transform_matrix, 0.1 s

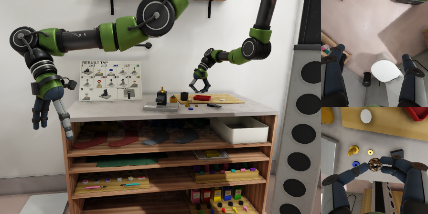R 471 -367 87, 1 1 -100, -56 -83 -2, 23, tips 0 -20 129, 12 20 130, -12 20 130. L 442 593 129, 0 0 -100, -100 0 0, 126, tips 0 75 145, 12 -74 147, -12 -74 147. Base. Camera -142 906 344, 56 -79 -24, -81 -58 1
right matrix: 0.829 -0.559 0.010 0.471 -0.559 -0.829 0.012 -0.367 0.002 -0.015 -1.000 0.087; gripper: 0.023; thumb: 0.000 -0.020 0.129; index: 0.012 0.020 0.130; middle: -0.012 0.020 0.130
left matrix: 0.000 -1.000 -0.001 0.442 -1.000 0.000 -0.002 0.593 0.002 0.001 -1.000 0.129; gripper: 0.126; thumb: 0.000 0.075 0.145; index: 0.012 -0.074 0.147; middle: -0.012 -0.074 0.147
base: 0.000 0.000 0.000

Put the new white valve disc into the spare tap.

right matrix: 0.819 -0.574 0.009 0.426 -0.574 -0.819 0.011 -0.414 0.001 -0.014 -1.000 0.067; gripper: 0.008; thumb: 0.000 -0.018 0.128; index: 0.012 0.017 0.129; middle: -0.012 0.016 0.128
left matrix: 0.000 -1.000 -0.002 0.442 -1.000 0.000 -0.002 0.593 0.002 0.002 -1.000 0.129
